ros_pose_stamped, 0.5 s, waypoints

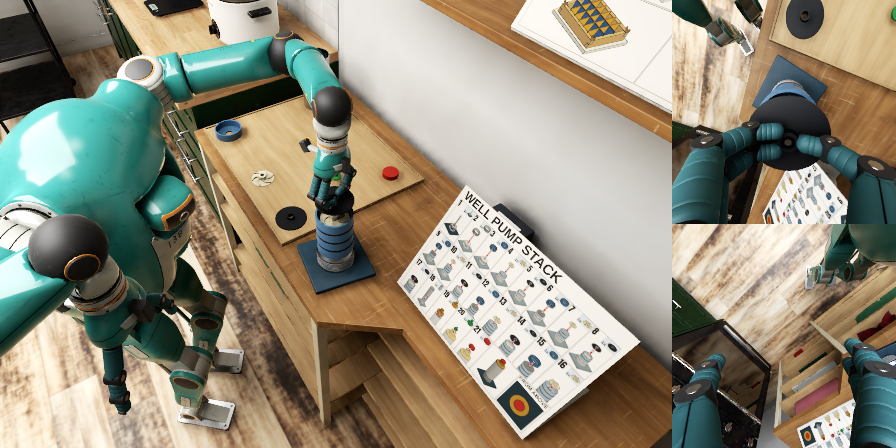R 254 -360 1135, 0 -1 -100, 0 100 -1, 126, tips 0 -75 146, 12 74 147, -12 74 147. L 477 66 1029, 0 -5 -100, 58 81 -4, 12, tips 0 21 130, 12 -8 131, -12 -9 132. Base. Camera 558 -613 1730, -7 66 -75, 99 10 -1
right_pose: {position: {x: 0.2539, y: -0.3598, z: 1.1351}, orientation: {x: 0.001, y: 1.000, z: -0.003, w: 0.000}}
right_gripper: {position: 0.1261}
right_thumb: {thumb_x: 0.0000, thumb_y: -0.0749, thumb_z: 0.1456}
right_index: {index_x: 0.0115, index_y: 0.0736, index_z: 0.1467}
right_middle: {middle_x: -0.0115, middle_y: 0.0736, middle_z: 0.1467}
left_pose: {position: {x: 0.4775, y: 0.0661, z: 1.0292}, orientation: {x: 0.306, y: 0.952, z: -0.022, w: 0.008}}
left_gripper: {position: 0.0124}
left_thumb: {thumb_x: 0.0000, thumb_y: 0.0209, thumb_z: 0.1297}
left_index: {index_x: 0.0115, index_y: -0.0083, index_z: 0.1308}
left_middle: {middle_x: -0.0115, middle_y: -0.0090, middle_z: 0.1317}
base: {forward: 0.0000, left: 0.0000, turn_left: 0.000}

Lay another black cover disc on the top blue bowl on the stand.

right_pose: {position: {x: 0.2539, y: -0.3597, z: 1.1351}, orientation: {x: 0.001, y: 1.000, z: -0.003, w: 0.000}}
left_pose: {position: {x: 0.4767, y: 0.0661, z: 0.9937}, orientation: {x: 0.306, y: 0.952, z: -0.022, w: 0.008}}
left_gripper: {position: 0.0000}
left_thumb: {thumb_x: 0.0000, thumb_y: 0.0170, thumb_z: 0.1283}
left_index: {index_x: 0.0115, index_y: -0.0057, index_z: 0.1294}
left_middle: {middle_x: -0.0115, middle_y: -0.0036, middle_z: 0.1284}
base: {forward: -0.0001, left: 0.0001, turn_left: 0.000}
